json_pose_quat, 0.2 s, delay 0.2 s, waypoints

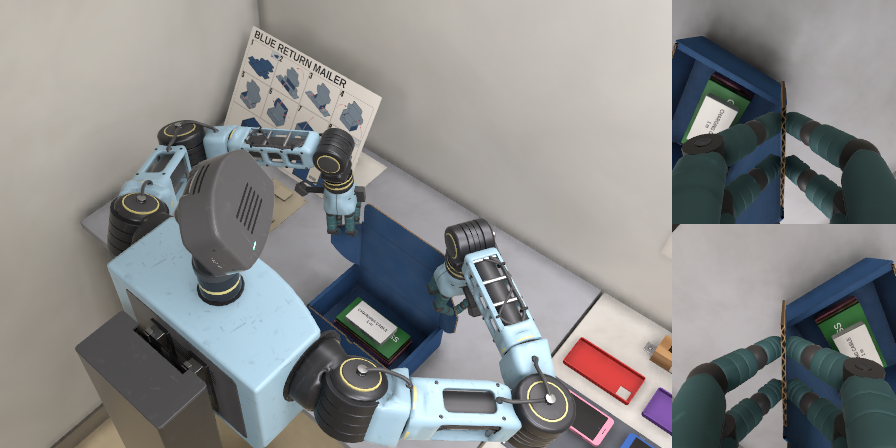R 450 -169 198, 7 9 -99, -83 56 -1, 0, tips 19 -6 131, 19 7 130, -19 7 131, -19 -6 131. L 456 104 198, 7 -9 -99, 86 51 1, 0, tips 19 6 131, 19 -7 130, -19 -8 131, -19 6 130. Base. Camera -309 -546 1410, 48 43 -77, 66 -75 0
{"right": {"position": [0.450, -0.169, 0.198], "rotation": [0.054, -0.471, 0.880, 0.022], "gripper": 0.000, "thumb": [0.019, -0.006, 0.131], "index": [0.019, 0.007, 0.130], "middle": [-0.019, 0.007, 0.131], "ring": [-0.019, -0.006, 0.131]}, "left": {"position": [0.456, 0.104, 0.198], "rotation": [0.053, 0.495, 0.867, -0.023], "gripper": 0.000, "thumb": [0.019, 0.006, 0.131], "index": [0.019, -0.007, 0.130], "middle": [-0.019, -0.008, 0.131], "ring": [-0.019, 0.006, 0.130]}, "base": [0.000, 0.000, 0.000]}

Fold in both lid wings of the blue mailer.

{"right": {"position": [0.438, -0.161, 0.197], "rotation": [0.075, -0.314, 0.946, 0.013], "thumb": [0.019, 0.008, 0.123], "index": [0.019, -0.013, 0.119], "middle": [-0.019, -0.016, 0.119], "ring": [-0.019, 0.015, 0.119]}, "left": {"position": [0.444, 0.097, 0.197], "rotation": [0.072, 0.340, 0.938, -0.011], "thumb": [0.019, -0.009, 0.123], "index": [0.019, 0.013, 0.120], "middle": [-0.019, 0.014, 0.118], "ring": [-0.019, -0.013, 0.120]}}
